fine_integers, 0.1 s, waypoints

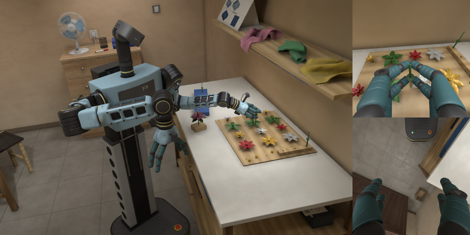R 503 -139 327, 0 0 -100, 0 100 0, 112, tips 19 -66 131, 19 66 131, -19 66 131, -19 -66 131. L 322 631 123, 53 68 -50, 79 -61 1, 0, tips 19 4 131, 19 -9 131, -19 -11 131, -19 8 130. Base. Camera 1199 -626 956, -69 53 -48, 64 76 -8
50342,-13928,32682,-4,-31379,21,11170,1858,-6584,13116,1857,6569,13122,-1857,6569,13122,-1857,-6569,13122,32216,63109,12261,-21476,-10624,-12466,0,1856,449,13088,1857,-862,13082,-1857,-1075,13058,-1857,805,13038,0,0,0

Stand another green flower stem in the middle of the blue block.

50369,-13960,32725,0,-31395,13,11170,1858,-6583,13116,1857,6567,13123,-1857,6567,13123,-1857,-6567,13123,24665,63555,12176,-19955,-12168,-11549,0,1856,220,12998,1857,-544,12968,-1857,-679,12919,-1857,361,12889,32,-7,-5
